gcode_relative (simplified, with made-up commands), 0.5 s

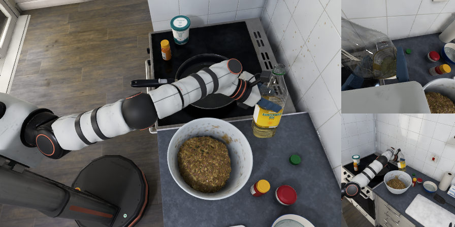R 427 -700 203, 13 -89 -43, -87 -31 38, 74. Camera -3 -595 860, 39 26 -88, 40 -91 -9

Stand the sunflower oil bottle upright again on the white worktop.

G91 G1 X-13.3 Y-17.1 Z-20.5 A5.5 B-15.1 C-10.7 S72.0
